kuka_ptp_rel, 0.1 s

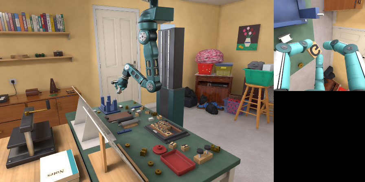R joints 68 -14 138 19 -105 49, 206 -298 162, 9 -72 -68, -51 -62 59, 31, tips 0 -27 152, 16 9 150, -23 13 152. Torso joints 792. Base. Camera 695 1041 526, -43 -86 -26, -89 45 -3

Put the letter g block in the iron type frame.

PTP_REL {A1 -6.93, A2 0.07, A3 1.17, A4 -2.96, A5 -1.21, A6 0.06}
GRIP(13.9)
